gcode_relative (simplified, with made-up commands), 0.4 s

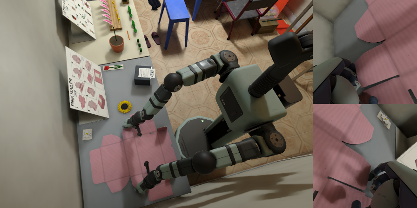R 609 -132 7, -19 8 -98, 90 -40 -20, 29, tips 13 11 91, 13 69 92, 5 36 63, -8 34 56. L 620 210 8, -19 -7 -98, -92 -34 20, 29, tips 13 -11 91, 13 -69 91, 5 -36 63, -8 -34 55. Base. Camera 600 228 1161, -15 -38 -91, -96 29 4

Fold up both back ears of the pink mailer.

T1 G91 G1 X-0.4 Y18.8 Z28.2 A4.5 B-0.7 C3.0 S27.4
T1 M100 (index) 0.5 -1.0 -0.8
T2 G91 G1 X-1.8 Y-19.3 Z28.2 A-4.7 B0.2 C-2.8 S27.5
